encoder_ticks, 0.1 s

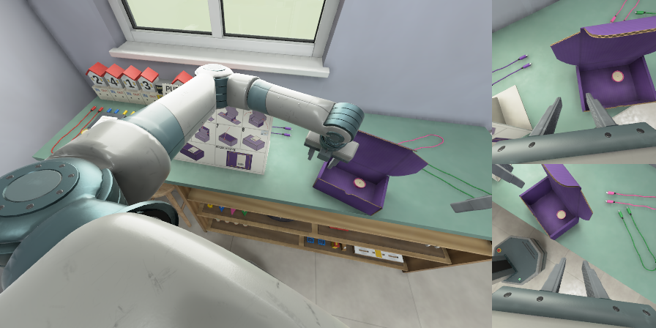R joints 87 65 -86 112 91 -80 3, 573 -344 1001, 13 17 -98, 70 -71 -3, 40. L joints 76 20 -87 113 56 -93 91, 586 17 924, 35 -1 -94, -1 -100 0, 60. Torso joints 736. Base. Head 31 54. Camera 118 36 1451, 49 30 -82, 52 -85 0
3040,2784,1074,3325,3079,1143,2083,40,2917,2280,1057,3339,2690,984,3079,60,736,0,0,2048,2406,2667

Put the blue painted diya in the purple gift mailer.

3040,2784,1074,3324,3078,1142,2083,40,2915,2406,1075,3437,2744,983,3061,60,736,0,0,2048,2406,2667
